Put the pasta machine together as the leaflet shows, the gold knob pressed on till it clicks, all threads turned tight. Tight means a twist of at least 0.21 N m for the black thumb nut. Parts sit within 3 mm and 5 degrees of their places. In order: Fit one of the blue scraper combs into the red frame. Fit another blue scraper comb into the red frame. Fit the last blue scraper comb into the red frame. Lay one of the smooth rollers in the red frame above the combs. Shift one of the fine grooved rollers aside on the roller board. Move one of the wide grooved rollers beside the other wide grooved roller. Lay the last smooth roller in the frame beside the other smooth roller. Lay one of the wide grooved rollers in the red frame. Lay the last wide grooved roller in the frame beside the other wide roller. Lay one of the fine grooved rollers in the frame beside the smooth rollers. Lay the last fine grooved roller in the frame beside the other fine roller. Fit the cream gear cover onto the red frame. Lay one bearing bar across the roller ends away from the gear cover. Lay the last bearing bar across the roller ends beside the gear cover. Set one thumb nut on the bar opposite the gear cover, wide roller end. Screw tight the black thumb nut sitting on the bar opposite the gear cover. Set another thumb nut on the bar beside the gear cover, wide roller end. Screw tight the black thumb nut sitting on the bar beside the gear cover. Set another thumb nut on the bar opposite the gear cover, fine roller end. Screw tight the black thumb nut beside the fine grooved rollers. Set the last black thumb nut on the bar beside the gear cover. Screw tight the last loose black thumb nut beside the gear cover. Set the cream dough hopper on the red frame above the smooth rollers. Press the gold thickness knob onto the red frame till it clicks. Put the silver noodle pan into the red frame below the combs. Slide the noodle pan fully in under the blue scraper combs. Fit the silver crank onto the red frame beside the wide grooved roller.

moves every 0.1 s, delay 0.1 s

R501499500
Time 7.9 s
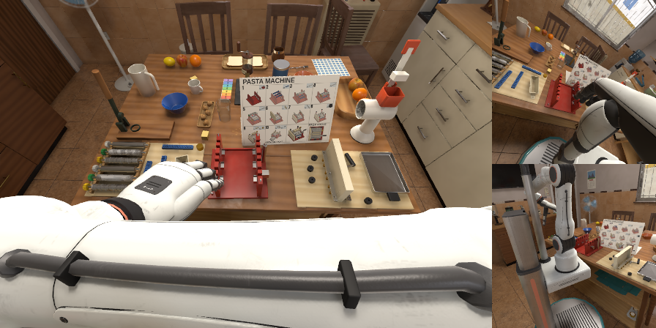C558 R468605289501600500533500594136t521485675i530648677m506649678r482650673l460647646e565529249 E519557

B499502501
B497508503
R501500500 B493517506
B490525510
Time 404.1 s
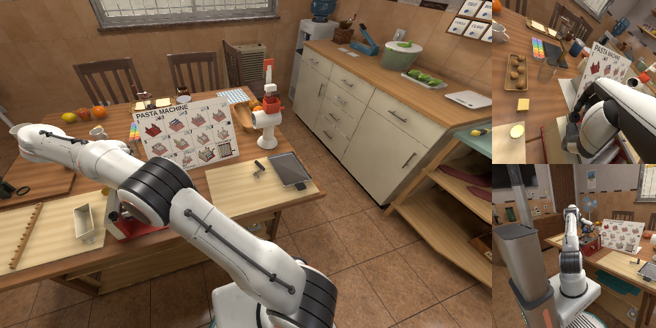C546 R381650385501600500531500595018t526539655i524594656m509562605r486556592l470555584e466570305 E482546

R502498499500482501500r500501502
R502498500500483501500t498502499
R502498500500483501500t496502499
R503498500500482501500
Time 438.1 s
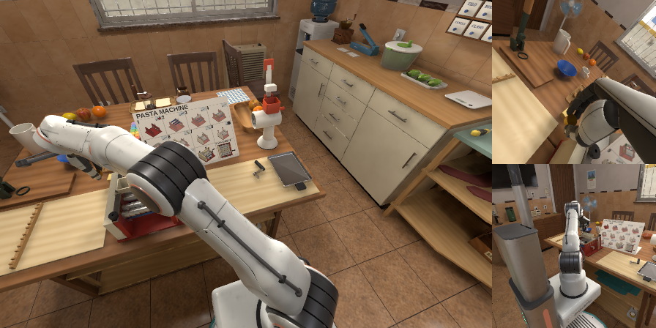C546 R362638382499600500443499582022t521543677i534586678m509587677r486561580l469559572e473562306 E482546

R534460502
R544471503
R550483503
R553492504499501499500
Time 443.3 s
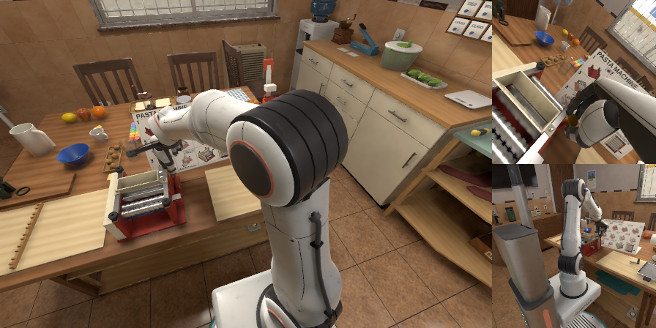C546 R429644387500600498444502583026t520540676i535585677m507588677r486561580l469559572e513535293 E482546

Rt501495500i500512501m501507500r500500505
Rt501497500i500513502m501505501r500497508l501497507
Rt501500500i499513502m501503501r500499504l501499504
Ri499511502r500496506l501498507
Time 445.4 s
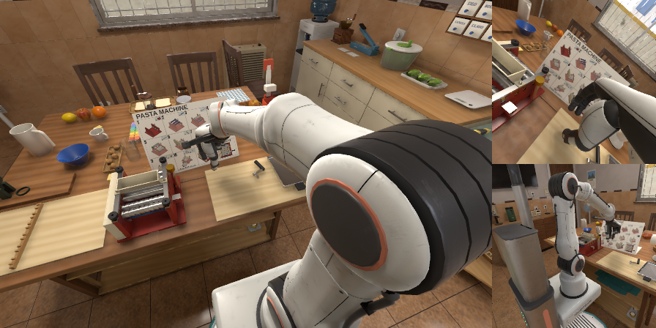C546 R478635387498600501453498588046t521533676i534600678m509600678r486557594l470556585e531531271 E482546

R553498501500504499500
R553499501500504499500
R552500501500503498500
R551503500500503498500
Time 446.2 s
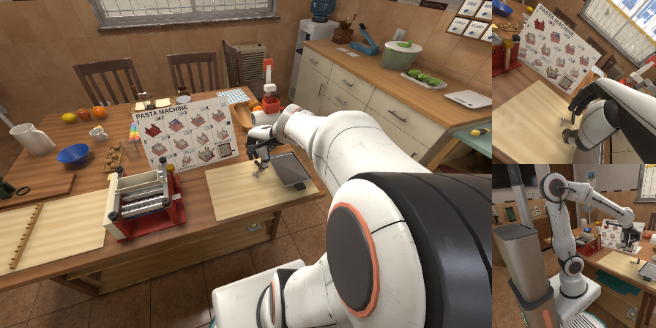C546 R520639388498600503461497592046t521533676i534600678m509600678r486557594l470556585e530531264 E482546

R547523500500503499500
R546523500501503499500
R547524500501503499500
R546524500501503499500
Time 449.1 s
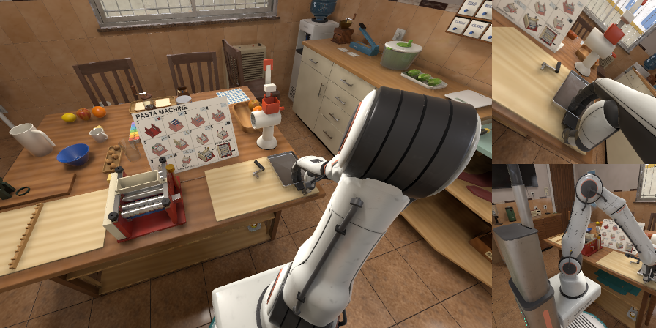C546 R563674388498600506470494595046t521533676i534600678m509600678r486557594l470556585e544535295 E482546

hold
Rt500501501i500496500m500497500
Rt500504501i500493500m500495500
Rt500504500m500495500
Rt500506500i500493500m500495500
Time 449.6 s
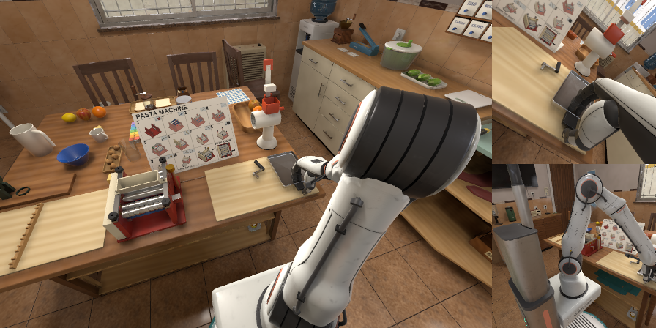C546 R563674388498600506470494595040t521534677i534595679m509596678r486557594l470556585e544535295 E482546

Rt500507499i500498499m500495500
Rm500495500
Rt500508498i499494498m500497498
Rt502522494i498486497m500491496r500501497l501501497
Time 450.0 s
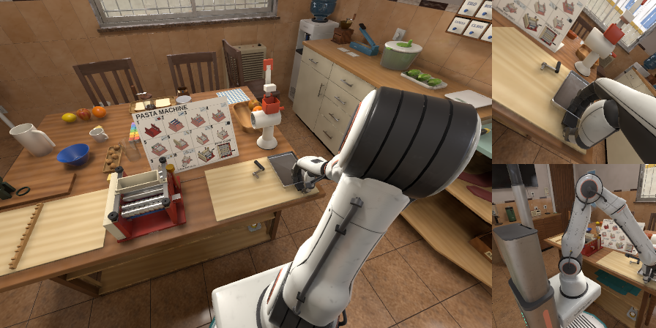C546 R563674388498600506470494595034t521537677i534592678m509593678r486557593l470556584e544535295 E482546

Rt503535489i498480495m499484493r500500496l501501496
R500501500t504539487i497480494m499483493r500500496
Rr500500496l501501496
Rt504539486r500500496
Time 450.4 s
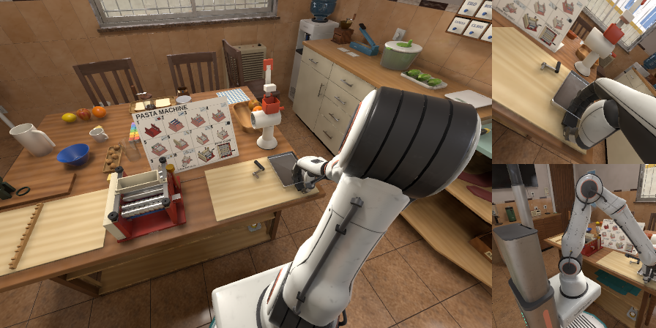C546 R563674388498600506470494595032t521538677i533591678m508591677r486557589l470557580e544535295 E482546

Ri498480493r500501496l500501497
Rr500501496l500500497
hold
R500500500i497480494m500483493r499501496l500501497
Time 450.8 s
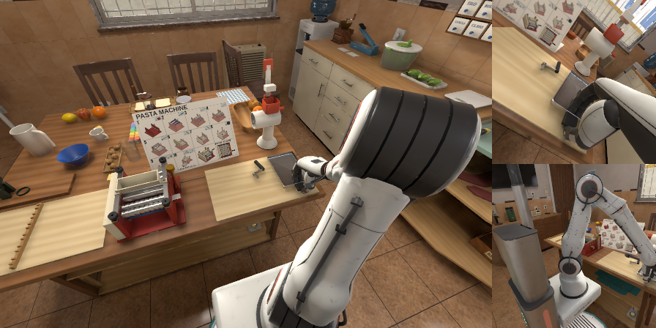C546 R563674388497600506470494595032t521539676i534591678m508592677r486558584l470557576e544535295 E482546

R499495500
R499488500
R499483499t504538487i497479493r500502498l500501498
R499482497
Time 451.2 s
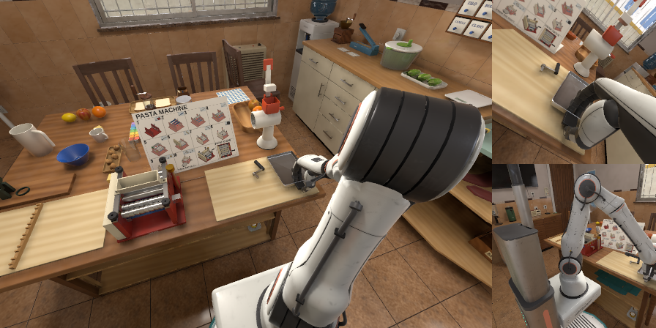C546 R563670388498600506470494595032t521539676i534592679m510592678r486559581l469559574e542534291 E482546

R497477490
R494470482
R490463475
R488460470
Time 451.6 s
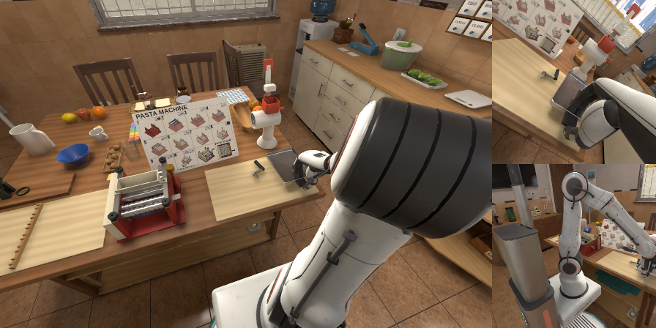C546 R560658381498600506470493595032t521539676i534592679m510592678r486560580l469560572e534531277 E482546

R488460469
R488462471498500502500
R489468476493501505500
R490475479487500509500
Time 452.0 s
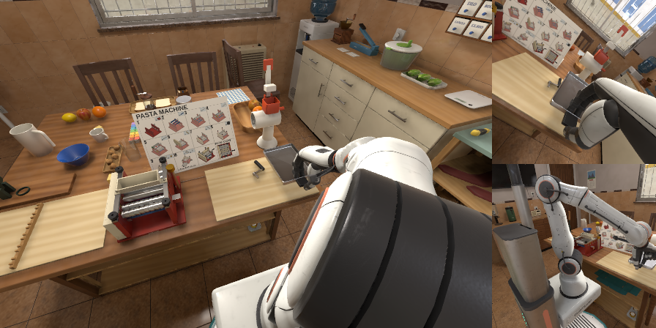C546 R555642369496600503471495596032t521539676i534592679m510592678r486560580l469559572e522532259 E482546

R489480480484500511500
R487483478483500511500
R482486476483500511500
R479489475483500510500
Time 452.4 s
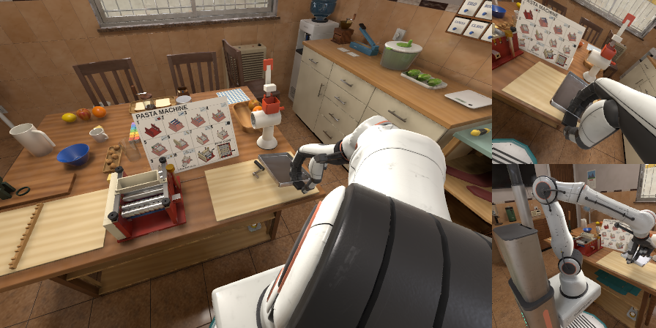C546 R547634356479595477471516594032t521539676i534592679m510592678r486560580l469560572e522533259 E482546

R475494474483500509500
R472498473483500509500
R471500472482499507500
R470501472481499505500
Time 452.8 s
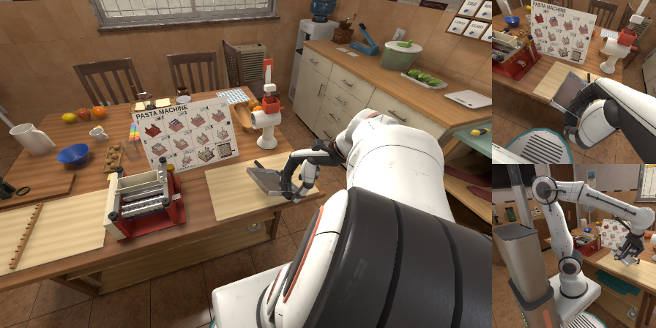C546 R536632344471585457468534588032t522539676i534592679m510592678r486560580l469560572e523533258 E482546

R470502474482498502500
R470501475482497500500
R472501477483495496500
R474501480485494492500
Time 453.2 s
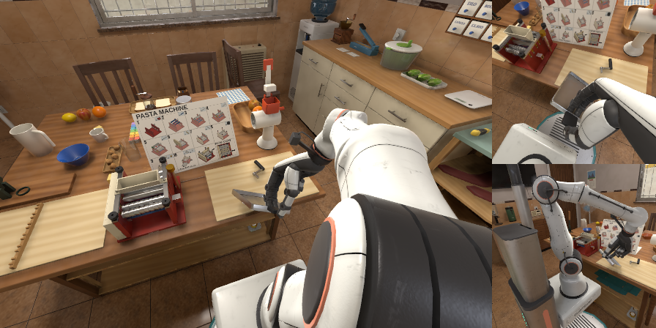C546 R522633330478570432466560572032t522539676i534592679m510592678r486560580l469560572e526532257 E482546

R478500484489494489500t505537487m498481491r499501499
R481499486492493488500
R483499488494492486500
R485500490496492485500
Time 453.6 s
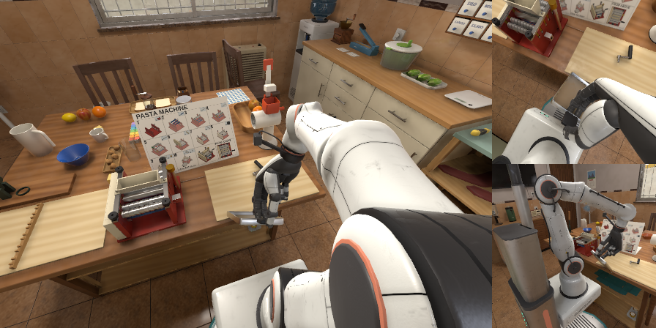C546 R515632323501563422474575561032t523539676i534592679m508592678r485561579l469560572e531532257 E482546

R487500492499492486500
R487499492500492486500
R488499492502492486500
R490499493505492485500
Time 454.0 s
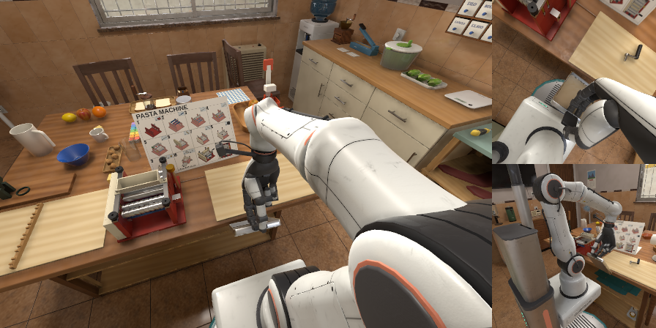C546 R512632320525561425485579559032t522539676i534592679m508592678r485561579l469560572e535532257 E482546

R491499493506492487500
R491499492507492487500
R491500492508492487500
R491500493508491488500
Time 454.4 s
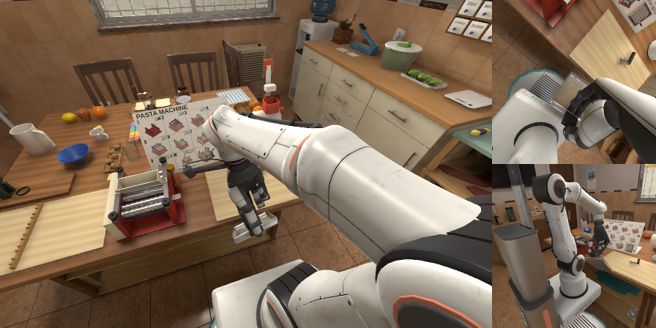C546 R509632317548561437494574567032t522539676i534592679m508592678r485561579l469560572e541533257 E482546

R492499493509491489500
R493499492510492489500
R493500492511492490500
R493500492512492491500
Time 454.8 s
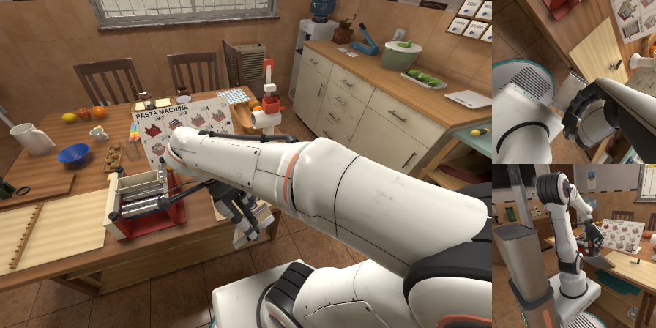C546 R506632315566561455496563578032t522539676i534592679m508592678r485561579l469560572e545533260 E482546

R493500492512492491500
R494500492512493492500
R497500495507496496500
hold
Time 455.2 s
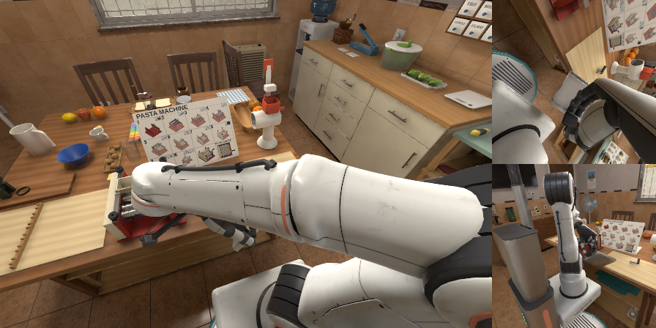C546 R505632313575560470493551586032t521539676i534592678m509592678r485561579l469560572e548533264 E482546

hold
hold
hold
hold
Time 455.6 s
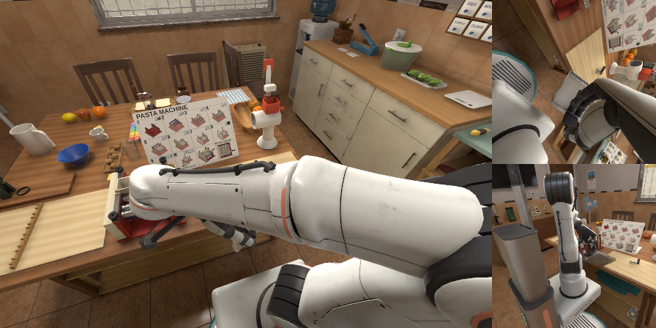C546 R505632313574559469494552585032t521539676i534592678m509592678r485561579l469560572e548533264 E482546

R501499501501500499500
hold
hold
hold
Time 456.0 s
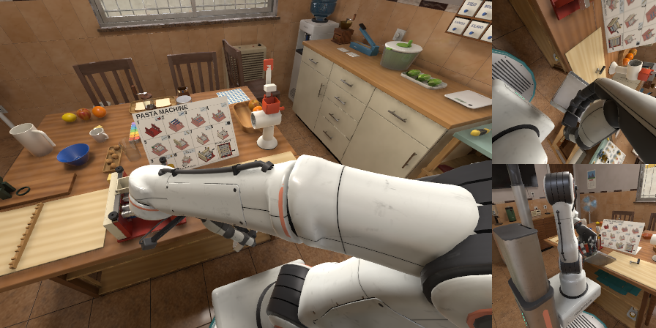C546 R505632313575559469494552585032t521539676i534592678m509592678r485561579l469560572e547533264 E482546

R498500496507496498500
R495500492514493495500
R493499489516491495500
R493500489515491496500
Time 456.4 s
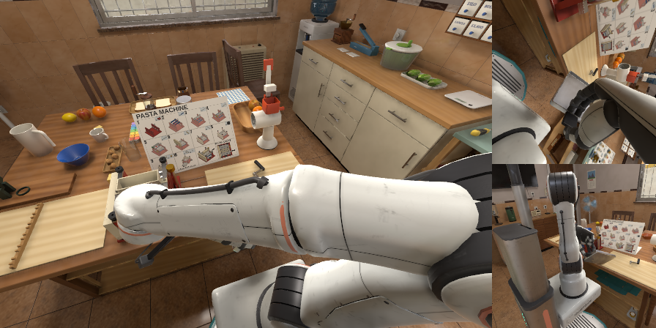C546 R503632311580558487488537592032t521539676i534592678m509592678r485561579l469560572e549533267 E482546

R493500489515492497500
R493500489516493497500
R492500487516493499500
R491501486515492500500
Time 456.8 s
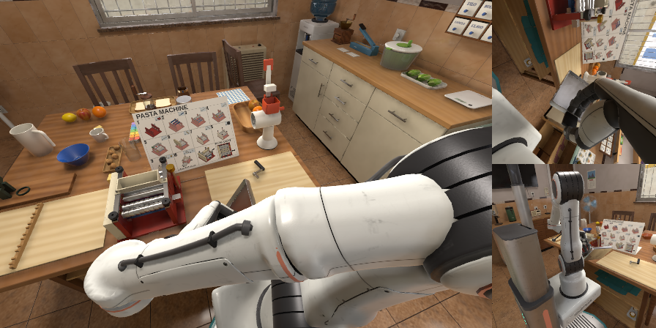C546 R499632307581556515474511596032t521539676i534591678m509592678r485561579l469560572e546532273 E482546

R490501485515492501500
R488501482515493502500
R484500478514493504500
R481500475513493505500
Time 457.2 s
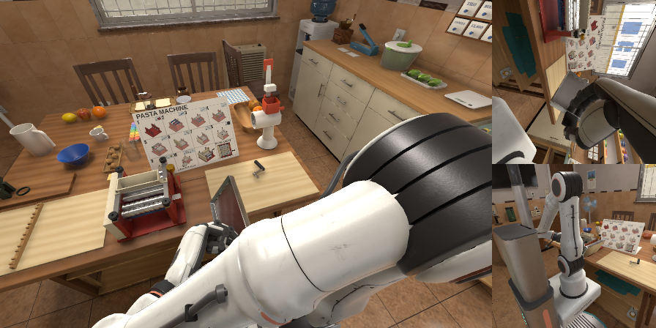C546 R492632299575554539462487591032t520539676i534591678m509593678r485561579l469560572e536531274 E482546

R481499476509495508500
R482499477505497511500
R487498482499499514500
R489497486495500517500
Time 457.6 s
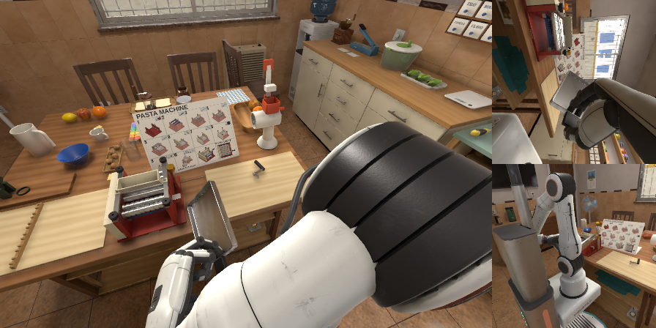C546 R484632291561564546460475588032t520539676i534591678m509593678r485561579l469560572e531531272 E482546

R491496489493500517500
R490496488493500517500
R489496487492500517500
R488496485492500517500
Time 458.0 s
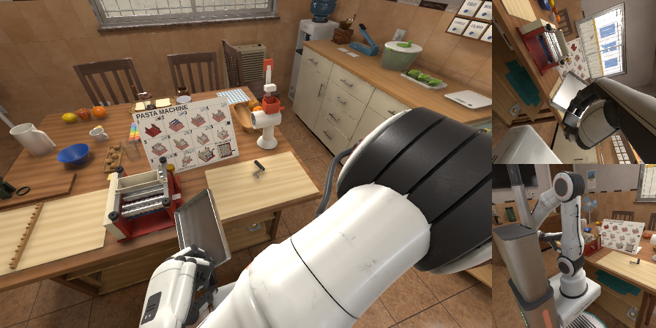C546 R478632284542583538466476591032t520539676i534591678m509592678r485561579l469560572e541532278 E482546

R487497484493500514500
R490498489496500508500
hold
hold
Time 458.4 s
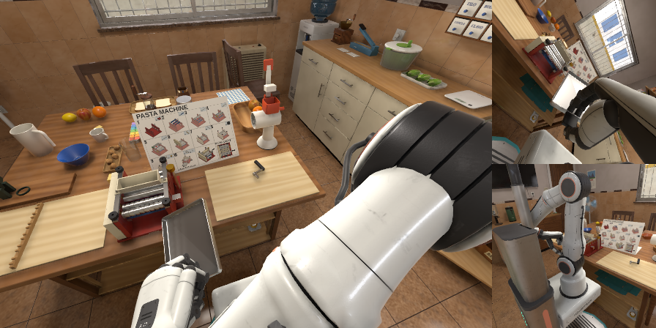C546 R474632280533588533468477592032t521539676i534591678m509592678r485561579l469560572e543532281 E482546

hold
R501499501501500501500
R500500501t507537488i496478493
R493506501499500503500
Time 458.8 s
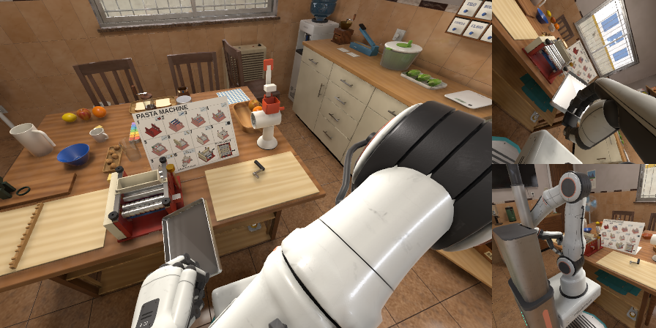C546 R474632280533588533469477592032t521539676i534591678m509592678r485561579l469560572e544532281 E482546

R485513501498500505500
R476522502497500507500
R469528502495500509500
R466531502494500511500
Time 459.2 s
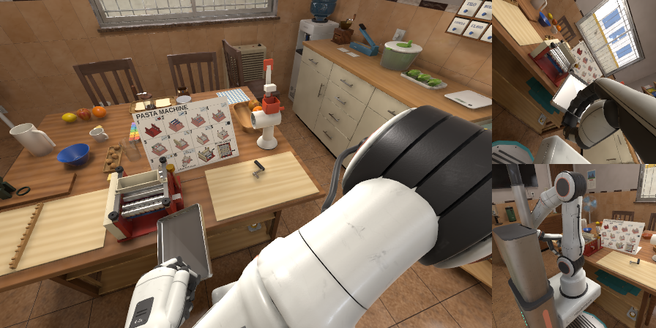C546 R461644281523594527471480594032t522539676i533592679m508592678r485561579l469560572e537531276 E482546

R466531502494500512500
R467531502494500512500
R466531502494500512500
R467531502495500512500
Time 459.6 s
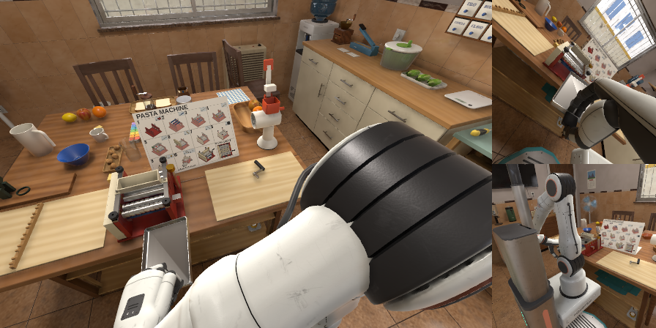C546 R445660281508598517475486596032t522539676i533592679m508592677r485561579l469560572e526531270 E482546

R468530502495499512500
R476522502496499510500
R484514502498500507500
R492506500499500504500
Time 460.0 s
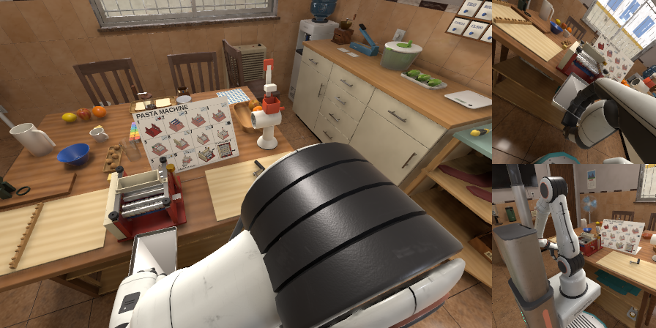C546 R436669281498599511476488596032t523539677i533592679m508591677r485561579l469560572e516533267 E482546

hold
Rt504537487i497477492m500483492
hold
R500499501501500501500
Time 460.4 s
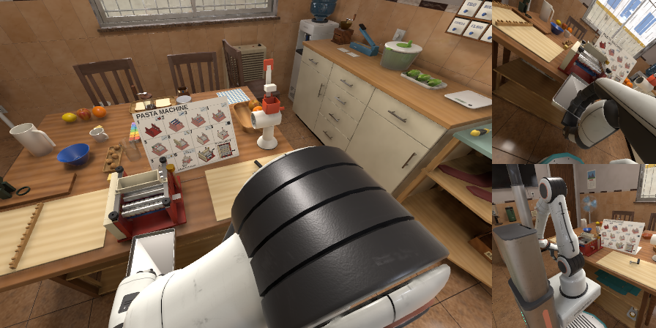C546 R435669281497599511476489597032t523539676i533592679m509592677r485561579l469560572e516533267 E482546

hold
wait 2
R501499502
R500499504
R500499505
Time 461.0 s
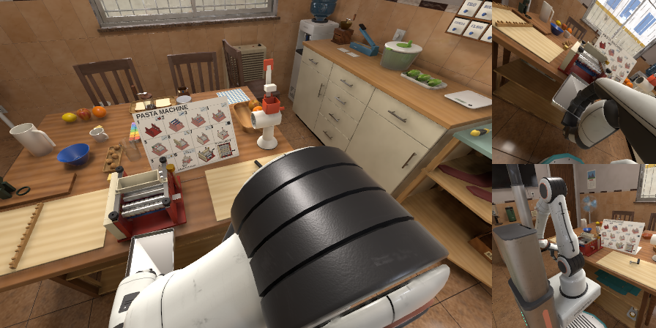C546 R434669282497599511476489597032t523539676i534592679m509592677r485561579l469560572e515533267 E482546

R499498506t503537487
R499498506500500501500
R499499505
R500499505
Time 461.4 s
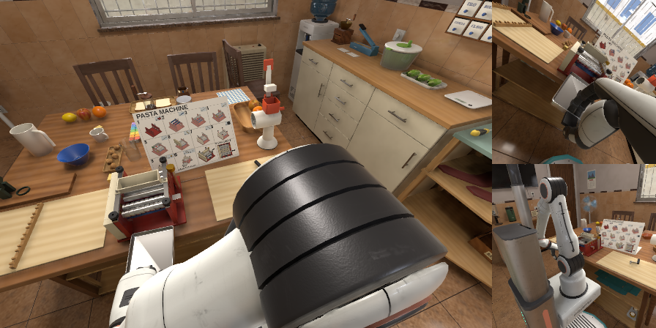C546 R434669284496599510476489597032t522539676i534592679m509592677r485561579l469560572e516532268 E482546

R500499506
R500499506500499501500
R499498506
R498498505
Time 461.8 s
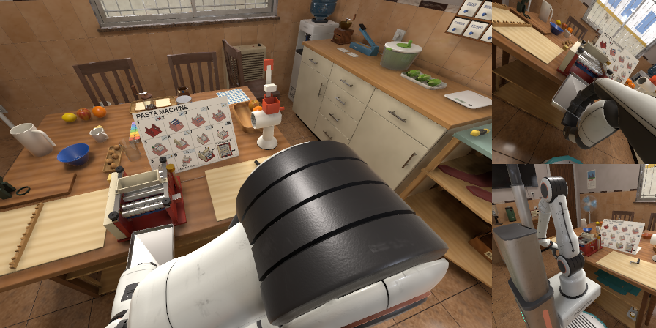C546 R433670286496600509476490596032t522539676i534592679m509592677r485561579l469560572e517532268 E482546

R497498503
R497499501
R496499500
R496499499
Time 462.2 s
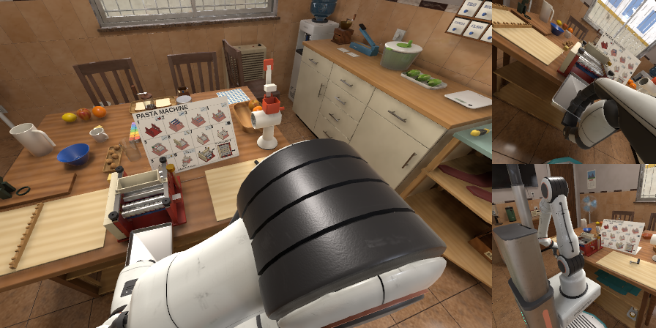C546 R432670287496599509476490596032t522539676i534592679m509592677r485561579l469560572e515533268 E482546

R496498499
R496498500
R496499501
R498499503
